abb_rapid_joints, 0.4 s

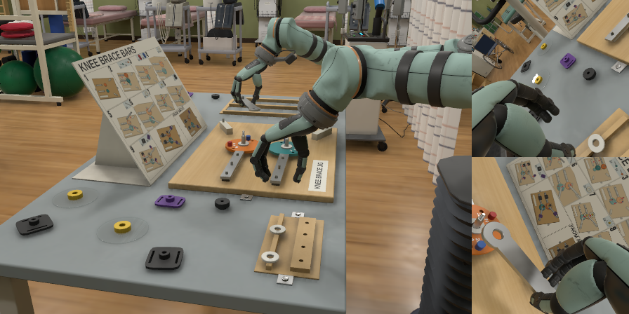R joints 90 36 -36 69 83 -95 43, 718 -97 107, 0 -3 -100, 90 43 -1, 18, tips 13 24 104, 18 54 105, 3 54 106. L joints 92 104 -71 110 103 -64 52, 562 397 120, 0 0 -100, -100 1 0, 38, tips 13 -14 105, 21 -64 105, 6 -65 106. Torso joints 117. Base. Camera 482 1092 432, 21 -90 -37, -98 -22 -1
T_ROB_R: MoveAbsJ [90.0,35.6,-35.9,68.8,82.9,-95.4,43.2], vmax, fine, tool0;
T_ROB_R: g_MoveTo 17.6;
T_ROB_R: Set_thumb [13.0,24.0,104.3];
T_ROB_R: Set_index [18.2,54.2,104.7];
T_ROB_R: Set_middle [3.4,54.2,105.9];
T_ROB_L: MoveAbsJ [92.3,104.4,-70.8,109.8,102.5,-64.0,51.8], vmax, fine, tool0;
T_ROB_L: g_MoveTo 37.9;
T_ROB_L: Set_thumb [12.7,-14.0,104.7];
T_ROB_L: Set_index [20.5,-64.0,105.5];
T_ROB_L: Set_middle [5.6,-65.0,105.6];
Set_torso [117.0];
Set_base [0.0,0.0,0.0];

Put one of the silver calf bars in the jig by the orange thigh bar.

T_ROB_R: MoveAbsJ [95.1,26.0,-37.1,53.7,78.4,-87.1,32.7], vmax, fine, tool0;
T_ROB_R: g_MoveTo 3.0;
T_ROB_R: Set_thumb [13.6,34.2,101.6];
T_ROB_R: Set_index [17.8,48.8,103.2];
T_ROB_R: Set_middle [3.6,49.4,104.2];
T_ROB_L: MoveAbsJ [92.3,104.4,-70.7,109.9,102.5,-64.1,51.9], vmax, fine, tool0;
T_ROB_L: g_MoveTo 38.4;
T_ROB_L: Set_thumb [12.8,-13.6,104.7];
T_ROB_L: Set_index [20.5,-64.1,105.4];
T_ROB_L: Set_middle [5.6,-65.1,105.6];
Set_base [-0.1,0.1,0.0];
